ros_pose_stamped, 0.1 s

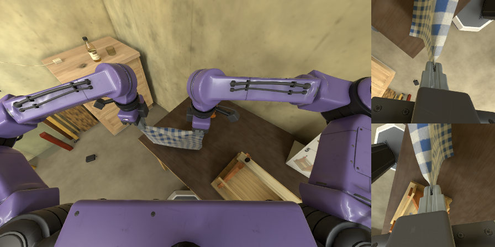R 356 -48 309, 0 0 -100, 99 -14 0, 2. L 383 173 305, 0 -1 -100, -99 11 0, 3. Base. Head 0 56. Camera 121 1 711, 56 0 -83, 1 -100 0
right_pose: {position: {x: 0.3559, y: -0.0480, z: 0.3088}, orientation: {x: 0.754, y: 0.657, z: 0.000, w: 0.003}}
right_gripper: {position: 0.0025}
left_pose: {position: {x: 0.3829, y: 0.1726, z: 0.3051}, orientation: {x: 0.666, y: -0.746, z: 0.003, w: 0.001}}
left_gripper: {position: 0.0025}
base: {forward: 0.0000, left: 0.0000, turn_left: 0.000}
head: {pan: 0.006, tilt: 0.979}

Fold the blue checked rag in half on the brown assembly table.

right_pose: {position: {x: 0.3299, y: -0.0181, z: 0.3427}, orientation: {x: 0.821, y: 0.571, z: 0.000, w: 0.003}}
right_gripper: {position: 0.0007}
left_pose: {position: {x: 0.4069, y: 0.1928, z: 0.3399}, orientation: {x: 0.577, y: -0.817, z: -0.001, w: -0.001}}
left_gripper: {position: 0.0011}
base: {forward: 0.0001, left: 0.0000, turn_left: 0.000}
